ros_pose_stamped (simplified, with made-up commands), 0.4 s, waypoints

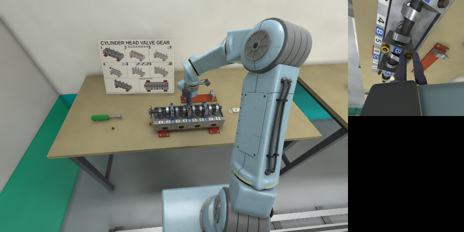R 548 56 143, 0 0 -100, 80 60 0, 13. Base. Camera 17 178 674, 64 -5 -76, -8 -100 0
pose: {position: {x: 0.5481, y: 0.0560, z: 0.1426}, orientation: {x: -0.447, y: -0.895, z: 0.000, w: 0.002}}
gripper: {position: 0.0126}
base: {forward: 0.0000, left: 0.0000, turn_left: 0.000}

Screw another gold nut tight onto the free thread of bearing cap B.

pose: {position: {x: 0.5471, y: 0.0595, z: 0.1426}, orientation: {x: -0.709, y: -0.705, z: -0.001, w: 0.002}}
gripper: {position: 0.0067}
